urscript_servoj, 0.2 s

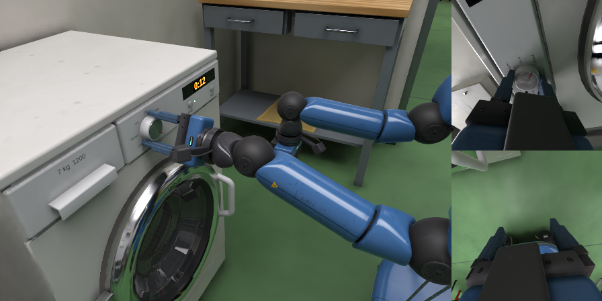R joints -15 21 79 0 -100 15, 545 -90 512, 0 0 -100, 0 -100 0, 94. L joints -1 15 95 -5 -19 -116, 741 207 777, 100 1 1, 0 51 -86, 51. Torso joints 382. Camera 322 655 1118, 41 -72 -56, -88 -47 -3
servoj([-0.2631, 0.3590, 1.3779, 0.0000, -1.7372, 0.2632]) # right
rq_move(0) # right
servoj([-0.0238, 0.2546, 1.6602, -0.0892, -0.3392, -2.0195]) # left
rq_move(117) # left
set_torso([0.382])

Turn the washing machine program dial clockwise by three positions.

servoj([-0.2627, 0.3598, 1.3761, 0.0004, -1.7366, 0.2627]) # right
servoj([-0.0279, 0.2552, 1.6546, -0.0984, -0.3422, -2.0008]) # left
rq_move(63) # left
